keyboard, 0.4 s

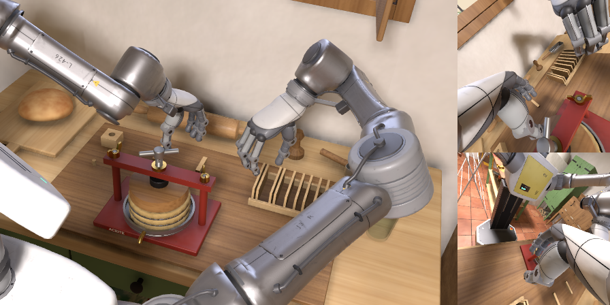R 133 708 864, 0 100 0, -90 0 -44, 43, tips 14 21 134, 25 81 135, 6 81 135, -11 81 131. L -45 728 950, -1 100 -1, -69 -1 -72, 65, tips 12 -9 134, 25 -90 136, 6 -90 135, -11 -91 131. Base. Camera 929, 5 62 78, 100 -7 0

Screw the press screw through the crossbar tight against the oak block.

R> s1 x1 L> a21 f1 s35 q4 x4 thumb 0 -1 0
